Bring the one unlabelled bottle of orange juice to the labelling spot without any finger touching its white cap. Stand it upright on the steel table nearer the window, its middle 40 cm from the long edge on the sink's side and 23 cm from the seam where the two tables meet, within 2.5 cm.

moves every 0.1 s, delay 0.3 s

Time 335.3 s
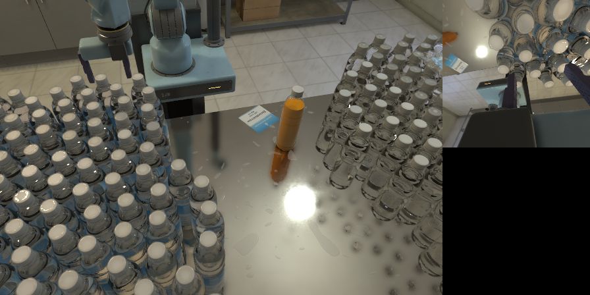C549 R445613404500600500403500477072e458529478

hold
R506500500499499500500
R517501501497498499500
R528501502495496498500
R536502503493495498500
R542503503492495498500
R547504503491494497500
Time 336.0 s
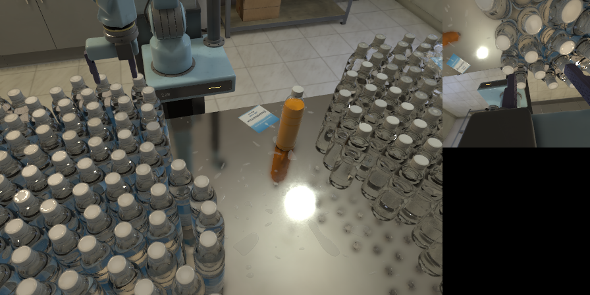C549 R450613405501600497403500474072e458529479

R550506503491494497500
R552508505490493496500
R552511505490493495500
R551513505490494495500
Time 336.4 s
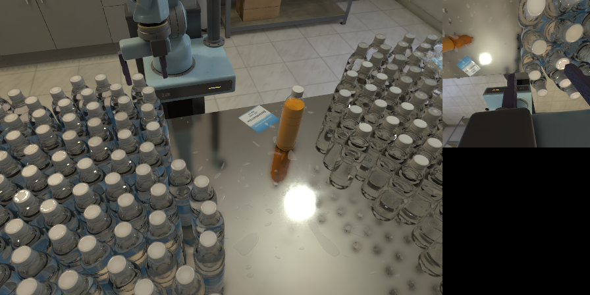C549 R468615406505599485406500466072e460527485

R550516505490495494500
R550520507490494494500
R548523508490495494500
R547524508490496493500
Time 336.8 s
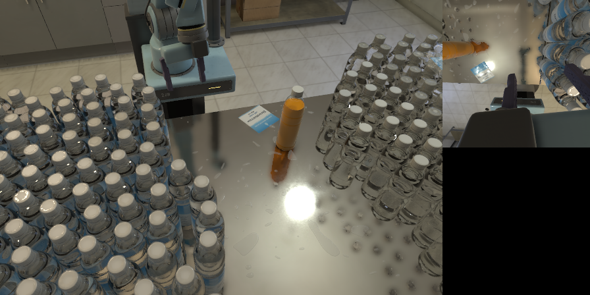C549 R491620408514595472410500457072e463527488

R546524509490496492500
R544524511490496493500
R542522513490496493500
R540518515491497493500
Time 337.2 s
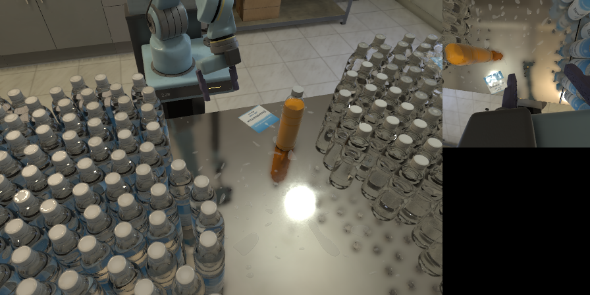C549 R511629412525588460413502451072e468528485

R535515516491498493500
R533513518491498494500e527508498
R531511518491499495500e527509500
R530510518491500496500
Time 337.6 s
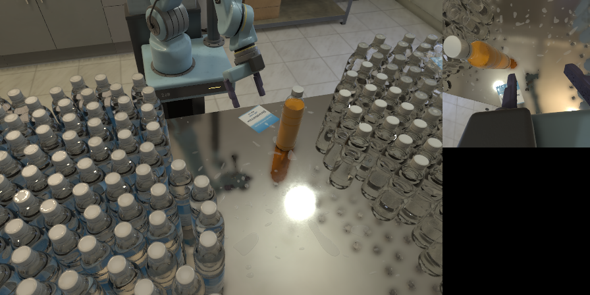C549 R529638418536578450416504446072e480531481

R527508518491500496500
R523506517492500497500
R519505515493500498500
R515504512495501498500
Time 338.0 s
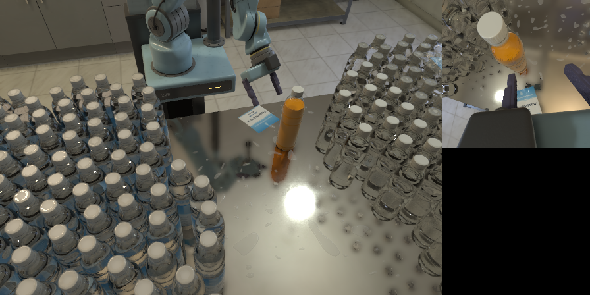C549 R542643426542568440417503444072e492535481

R509502507497501499500
R504501503
hold
hold
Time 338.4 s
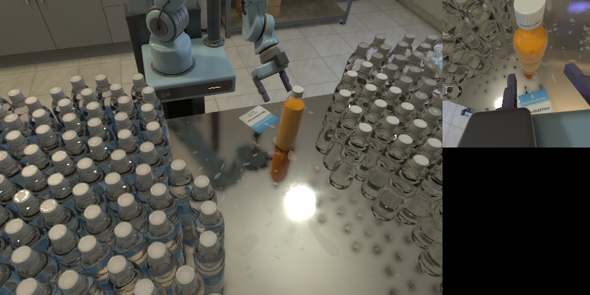C549 R550645431544561434416500445072e502538485

R501500499499500499500
R503503494497500498500
R507507488496500497500
R512512480493500495500
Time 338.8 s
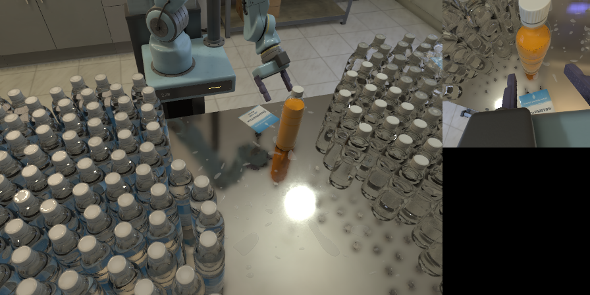C549 R550645432544560433416500445072e503539485

R515514475490500494500
R516513475490500494500
R513510479493500495500
R510508484496500497500
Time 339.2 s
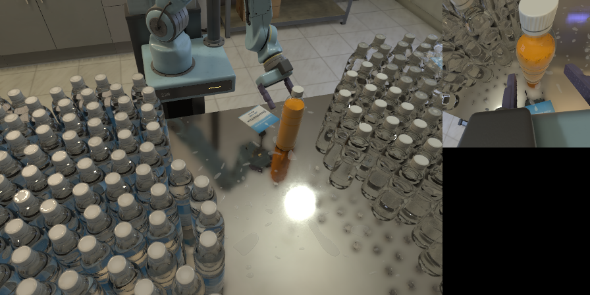C549 R554648425547552429417500445072e509543481

R507506489
R501503493
R497501495
R496500498
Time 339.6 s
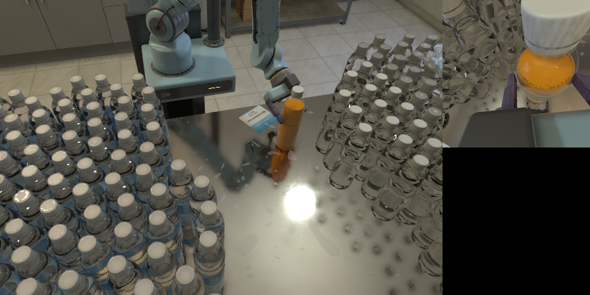C549 R559653417550542425417500445072e518552474

hold
hold
R500500500500500500478
hold
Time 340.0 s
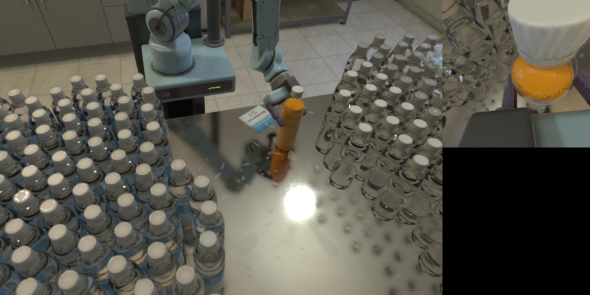C549 R559653415550542424417500445072e518553472

hold
hold
hold
hold
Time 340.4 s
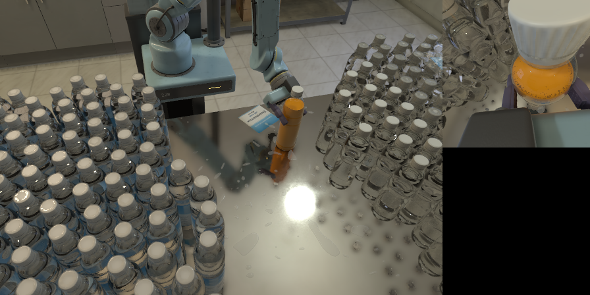C549 R559653415550542424417500445059e518553472

hold
R500500500500500500494
hold
hold
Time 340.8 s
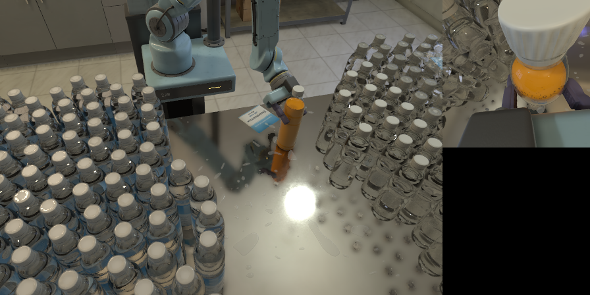C549 R559653415550542424417500445054e518553472

hold
hold
R500497500
R500493500
R500488500
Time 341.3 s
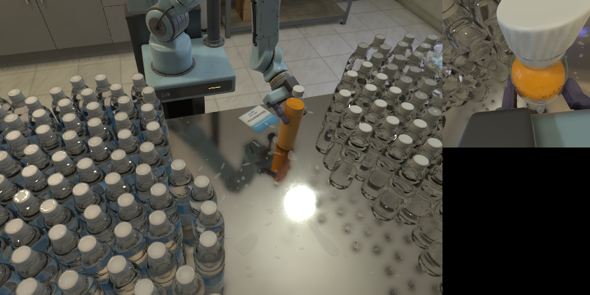C549 R559653415550542424417500445053e518553472

R500486500
R500487501
R500490501
R500494500
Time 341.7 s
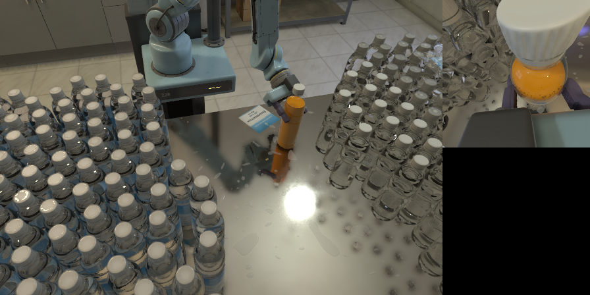C549 R559651415550542425417500445053e517552473

hold
hold
hold
R497499494
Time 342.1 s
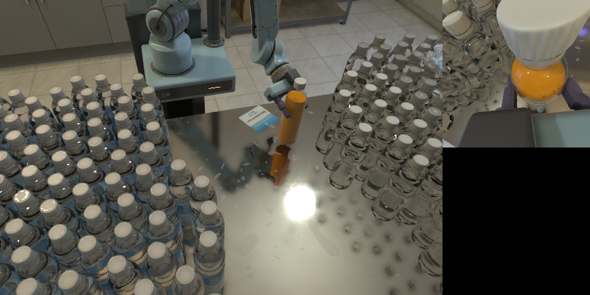C549 R559647416550542425417500445053e514549475

R494498485
R489498473
R485498465499500501500
R482498457
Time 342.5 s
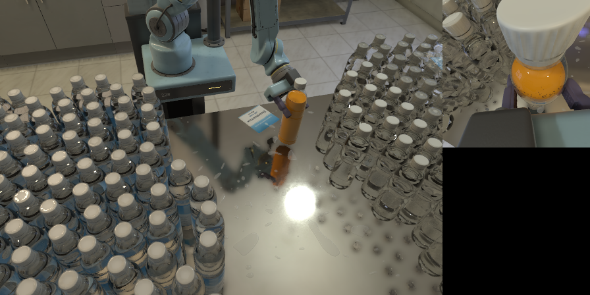C549 R559647415550542425417500445053e514549474

R481497453
R480497451
R480498452
R480499453
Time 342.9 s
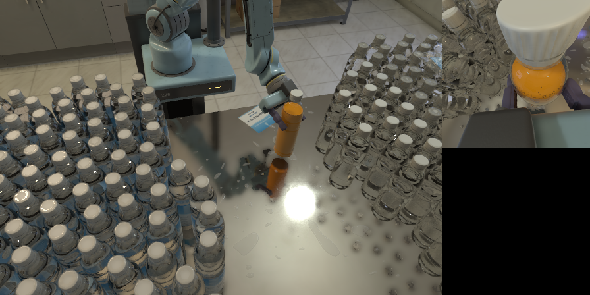C549 R553647400550542424417500445053e510550466

R481500454
R482502456
R484505460
R488509470
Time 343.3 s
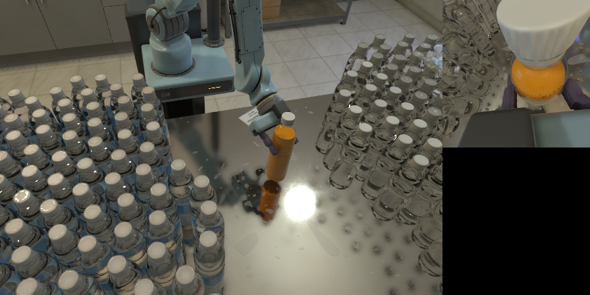C549 R545646379550542425417500445053e503553453

R493514483
R497513494
R499509499
R500505501
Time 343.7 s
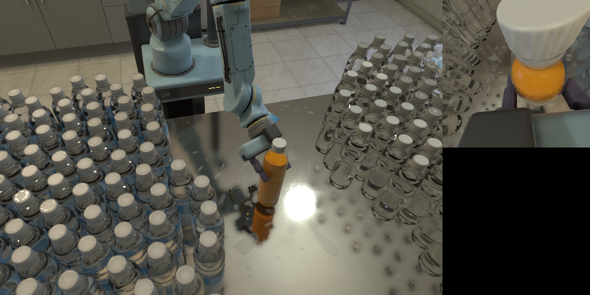C549 R538649362550542425417500445053e497559442

hold
hold
hold
R500501500500500500519
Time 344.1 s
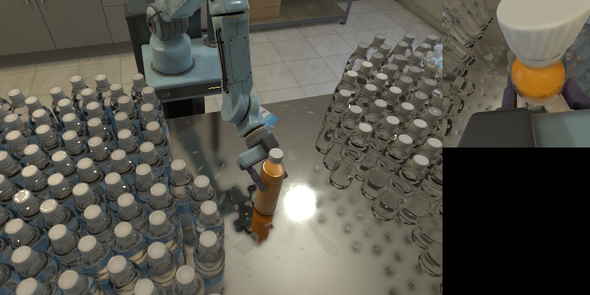C549 R538653360550542424417500445053e498562439

hold
hold
hold
R500500500
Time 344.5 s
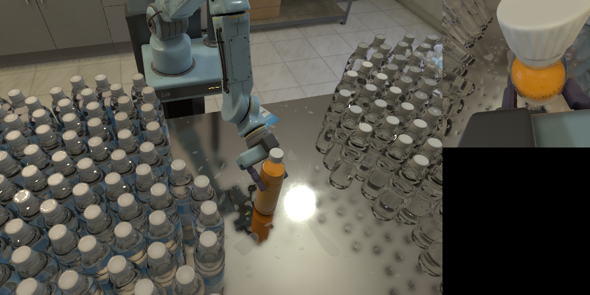C549 R538653360550542424417500445054e498562439

hold
R501499502
R501498506
R498495511
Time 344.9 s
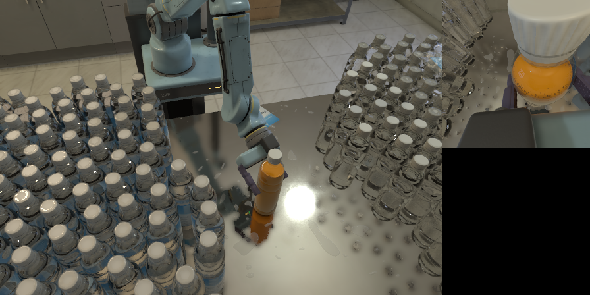C549 R538654360550542424417500445072e498562439

R493491515
R487487521
R483483525
R483482526
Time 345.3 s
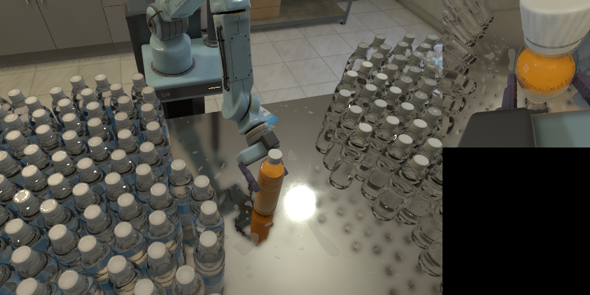C549 R538653362550542424417500445072e498561440

R485483523
R488486519
R491490513
R495494507
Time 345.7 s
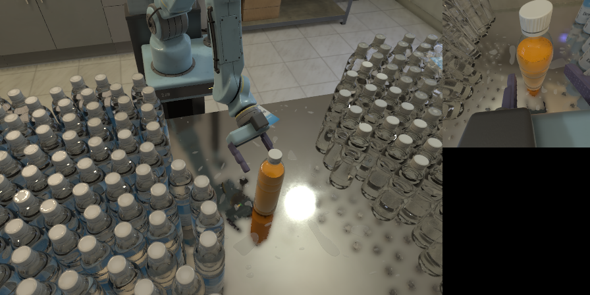C549 R531646373550542424417500445072e493552447

Re501498504
hold
hold
hold
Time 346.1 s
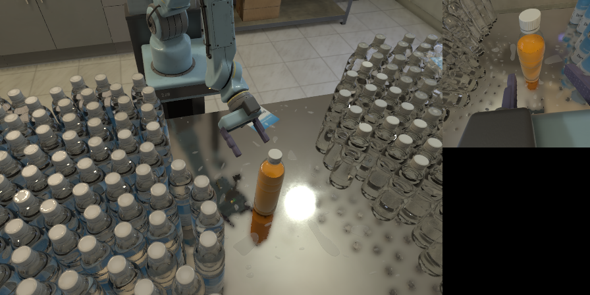C549 R527641379550542424417500445072e490547452

hold
hold
hold
hold
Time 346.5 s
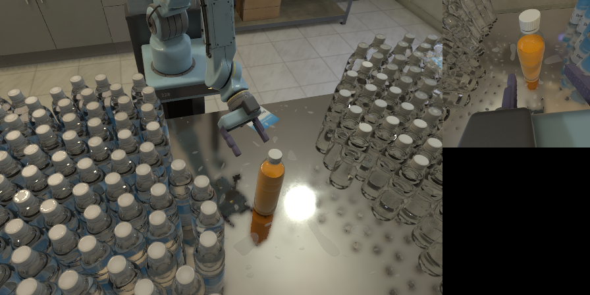C549 R527641379550542424417500445072e490547453

hold
hold
hold
hold
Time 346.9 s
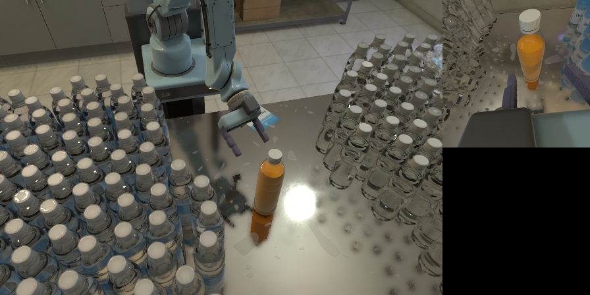C549 R527641379550542424417500445072e490547453

hold
hold
hold
hold
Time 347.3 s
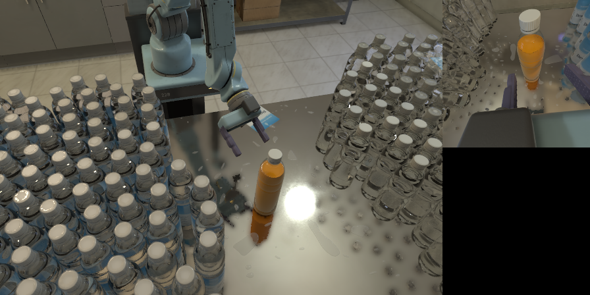C549 R527641379550542424417500445072e490547453

done
